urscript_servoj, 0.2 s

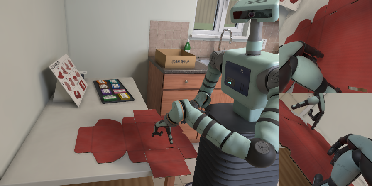R joints 2 30 -51 136 -17 -67 68, 350 -63 831, 50 16 -85, 81 27 53, 28, tips 13 11 91, 13 68 91, 5 36 63. L joints 47 41 -41 106 78 -83 32, 487 93 842, -6 4 -100, -65 76 6, 60, tips 13 10 103, 12 -89 104, 5 -36 62. Torso joints 229. Base. Camera 748 828 1359, -18 -91 -36, -98 18 5
servoj([0.0273, 0.5156, -0.8823, 2.3763, -0.2884, -1.1658, 1.1800]) # right
rq_move(166) # right
set_thumb([0.013, 0.011, 0.091]) # right
set_index([0.013, 0.068, 0.091]) # right
set_middle([0.005, 0.036, 0.063]) # right
servoj([0.8148, 0.7162, -0.7169, 1.8531, 1.3537, -1.4441, 0.5530]) # left
rq_move(64) # left
set_thumb([0.013, 0.010, 0.103]) # left
set_index([0.012, -0.089, 0.104]) # left
set_middle([0.005, -0.036, 0.062]) # left
set_torso([0.229])
set_base([0.000, 0.000, 0.0000])

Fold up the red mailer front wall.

servoj([-0.0314, 0.4800, -0.9792, 2.2515, -0.6488, -0.9890, 1.3262]) # right
rq_move(165) # right
set_index([0.013, 0.068, 0.092]) # right
servoj([0.8783, 0.6391, -0.7286, 1.7150, 1.4230, -1.3922, 0.3305]) # left
set_thumb([0.012, 0.010, 0.104]) # left
